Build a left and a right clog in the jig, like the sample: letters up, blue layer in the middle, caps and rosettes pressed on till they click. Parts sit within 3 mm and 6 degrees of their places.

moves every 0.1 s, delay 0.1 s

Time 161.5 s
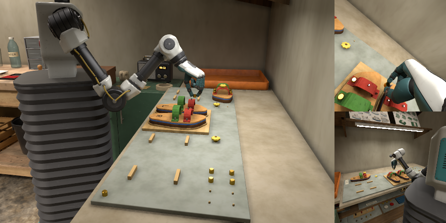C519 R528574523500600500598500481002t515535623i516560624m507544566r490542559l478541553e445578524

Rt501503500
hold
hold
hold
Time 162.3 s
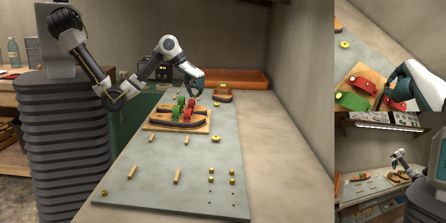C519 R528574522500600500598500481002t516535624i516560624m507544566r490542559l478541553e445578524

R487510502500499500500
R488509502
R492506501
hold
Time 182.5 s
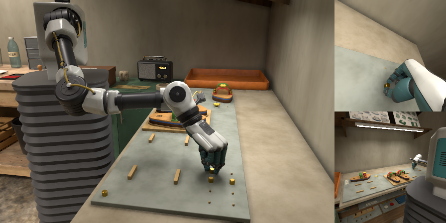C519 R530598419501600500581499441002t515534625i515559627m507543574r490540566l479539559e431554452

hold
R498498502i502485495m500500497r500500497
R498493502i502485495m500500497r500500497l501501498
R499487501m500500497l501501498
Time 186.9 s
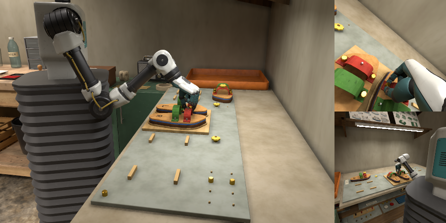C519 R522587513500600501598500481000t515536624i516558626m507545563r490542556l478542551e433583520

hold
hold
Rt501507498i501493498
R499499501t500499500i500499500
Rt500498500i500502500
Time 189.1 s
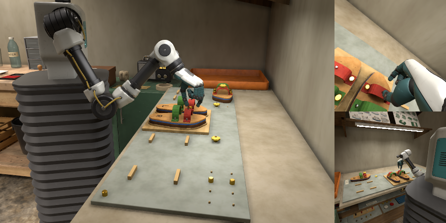C519 R524577499500600500597500475015t515526624i515568625m507543574r490540566l478539559e440579502

R510507444500507500500
R510508445500507499500
R510508444500507499500
R510508443500507499500
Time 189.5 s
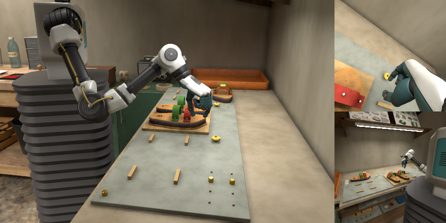C519 R528580476499600500594501467015t515526624i515568625m507543574r490540566l478539559e436571475

R510508444500507500500
R510509444499507500500
R511509443499506499500
R511509443499506499500
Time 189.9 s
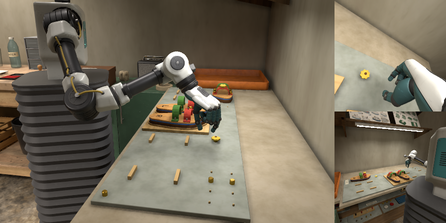C519 R532584454499600501591501458015t515526624i515568625m507543574r490540566l478539559e433561459

R511508443500507499500
R510508444500507500500
R510509444499507500500
R510509445499506500500
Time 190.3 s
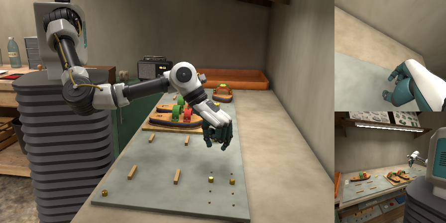C519 R536588431500600501587501450015t515526624i515568625m507543574r490540566l478539559e436554455

R511509446499506499500
R509507454499505499500
R506505466499504500500
R503502481499503500500
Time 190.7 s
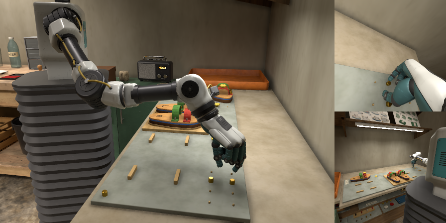C519 R540592409500600501583500444015t515526624i515568625m507543574r490540566l478539559e446550458

R501500493
hold
hold
hold
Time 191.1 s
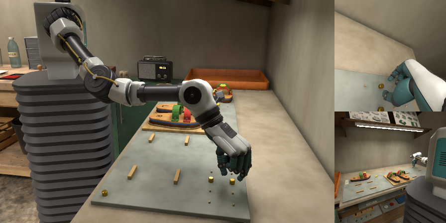C519 R541593404500600500581500441015t515526624i515568625m507543574r490540566l478539559e451547460

R499498502
R499499503
R500503505
R501508507
R501512507
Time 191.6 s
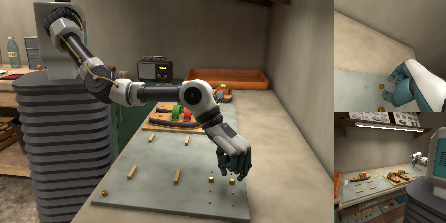C519 R541593404500600500581500441015t515526624i515568625m507543574r490540566l478539559e451547460

R500512505
R498507502499500500500
hold
hold
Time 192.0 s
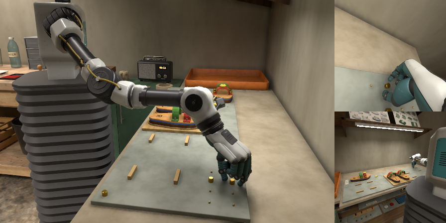C519 R542598406500600500581500441015t515526624i515567625m507543574r490540566l478539559e453549462

Rt500504500i500495500
hold
Rt500504500
Rt500504500i501493499
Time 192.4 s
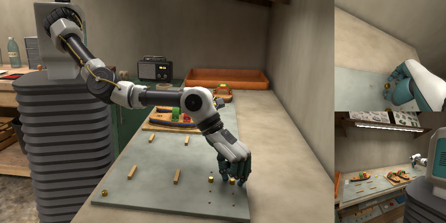C519 R542598406500600499581499442012t515529624i515567626m507543574r490540566l478539559e453549462

hold
Rt500503500i501493499
Rt500503500i501494500
Rt500504500
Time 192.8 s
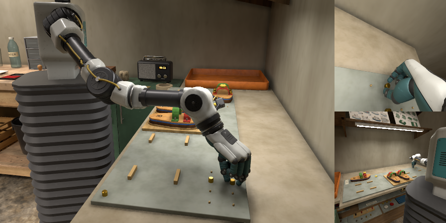C519 R542598406500600499581499441006t515533624i515562626m507543574r490540566l478539559e452549462

Rt500502500i501494500
Rt500499500i501492499
Ri501491499
Ri501490499
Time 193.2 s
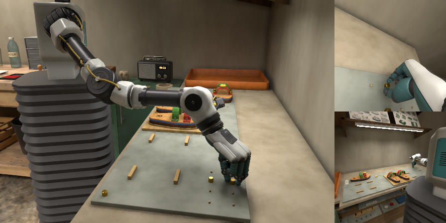C519 R542598406500600499581499441004t515533625i516560627m507544574r490540566l478539559e452549462

Rt500505499i501493498
Rt501511497i502489496m500500498r500501498l501501498
Rt502516495i503486494m500500497r500500497
Rm500500497l501501497
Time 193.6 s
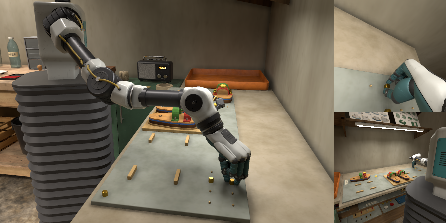C519 R542598406500600499581499441003t515533624i516558627m507544574r490540565l479539559e452549462

Rt501513496i502484494m500500497r500500497
R498495503m500500497r500500497l500500498
R498490502m500500497l500500498
R498484501i503485495m500500497r500500497l500500498
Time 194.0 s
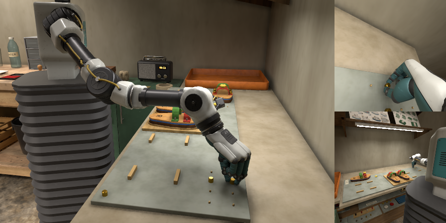C519 R542598406500600499581500441001t515535624i516557626m507544570r491540561l479540556e452549462

R498483501
R498488501m500500497r499501497l500501498
R498494501
Rt502513496m500500497l500501498
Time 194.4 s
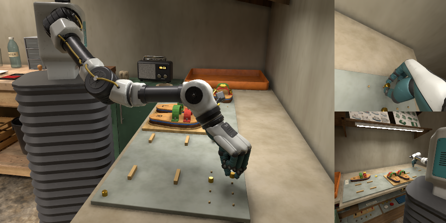C519 R542593406500600499581500441001t515535624i517557626m507544567r490540559l479540553e451548461

hold
Rm500501498r500501499
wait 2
R498497501t503513496r500502499l500501499
hold
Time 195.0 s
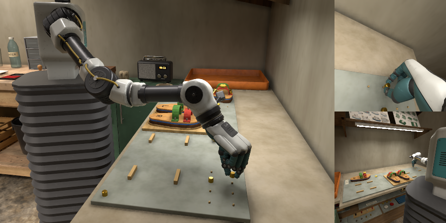C519 R542593406500600500581500441001t515535624i517557626m507545563r490542557l478541552e451548461

R498497501
hold
hold
R495495511500499500500
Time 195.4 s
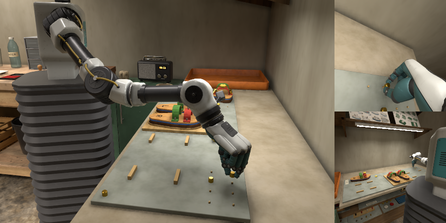C519 R542593406500600500581500441002t516534624i517557626m507545563r490543556l478542551e451548461

R491493523500498500500
R487490538500496500500
R484488548500494500500
R482486556501493500500
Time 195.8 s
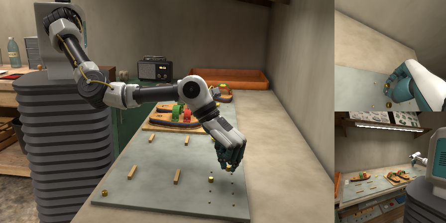C519 R539591413500600499582500443002t516534624i517557626m507545563r490543556l478542551e444551458

R481487558501493500500
R481487559501493500500
R481487559501493500500
R482486559501493501500
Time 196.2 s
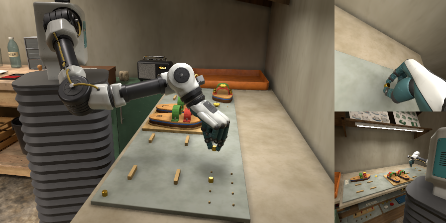C519 R533587435500600499587499451002t516534624i517557626m507545563r490543556l478542551e432554453

R482486559501493501500
R482486559500493500500
R482486559500494500500
R483486559501494500500
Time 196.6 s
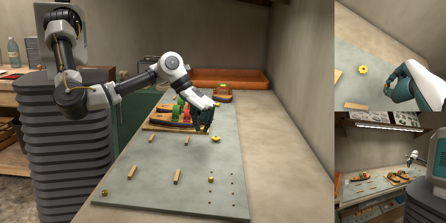C519 R527582457500600499591499459002t516534624i517557626m507545563r490543556l478542551e428559455

R483486560501493501500
R483487559500493501500
R483487559500493500500
R483489559500493500500
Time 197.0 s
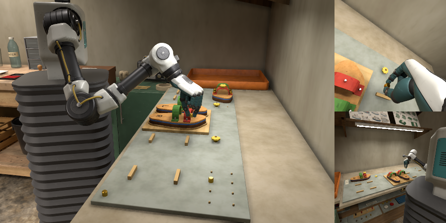C519 R520578480500600500595500467002t516534624i517557626m507545563r490543556l478542551e431572473

R482491559500493501500
R482495559500493501500
R483498554500494500500t503513496i501486495
R487506540500495500500
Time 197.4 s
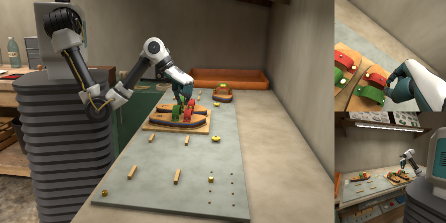C519 R514574503500600500597500476002t516534624i517557626m507545563r490543556l478542551e435582508

R492510524
R496509510
hold
hold
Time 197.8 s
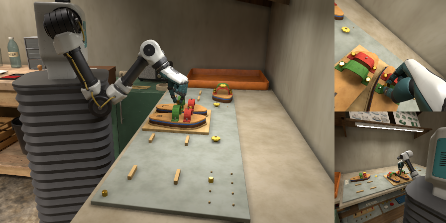C519 R511578514500600500598500480002t518534624i516557626m507545563r490543556l478542551e430583526

hold
R499499502t500514496
R500503502
R500510503
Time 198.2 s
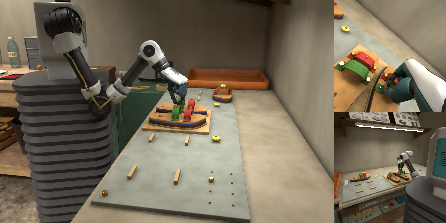C519 R511578514500600500598500480002t517534624i516557626m507545563r490543556l478542551e430583527

R501515504
R500516503
R500513502
R499510501500499500500
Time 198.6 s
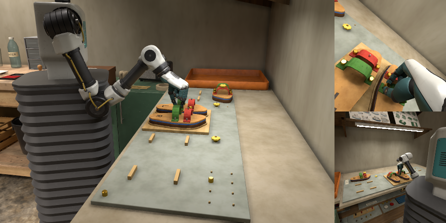C519 R511583515500600500598500480002t517535624i516557626m507545563r490543556l478542551e427584527

R499505501
R499502501
hold
hold
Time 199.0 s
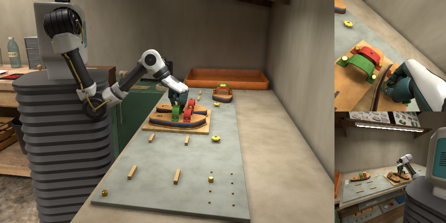C519 R511586515500600500598500481001t517535624i516557626m507545563r490543556l478542551e425585526

hold
hold
Rt500513496
R500499501
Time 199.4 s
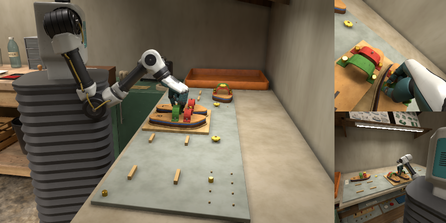C519 R511586515500600500598500481001t516535624i516557626m507545563r490543556l478542551e425585526

hold
hold
hold
R500499501t500507498i501493498
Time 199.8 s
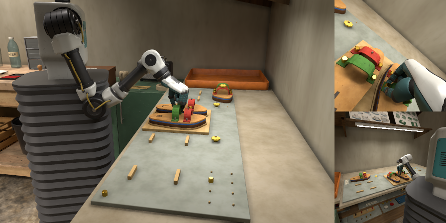C519 R512587515500600500598500481002t515535624i516557626m507545563r490543556l478542551e425585526

Rt501500500i500499500
Rt500498500i500502500
R499497501t500496500i499504500
R499492501t500490500i499512499m500500502r500499502l500499501
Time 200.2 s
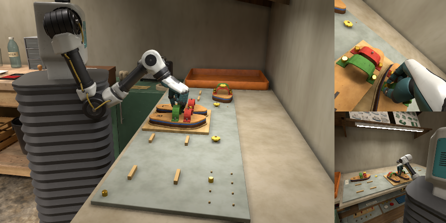C519 R512587515500600500598500481005t515532625i516559626m507545563r490543556l478542551e425585526

R499485501t500490500i499511499m500499505r500496504l501497503
R499482501t500496500i500507499m500499504r500499505l500499504
R499483501i500501500m500499506r500499503l501498504
R499489501t500502500m500501504r500501505l501499506
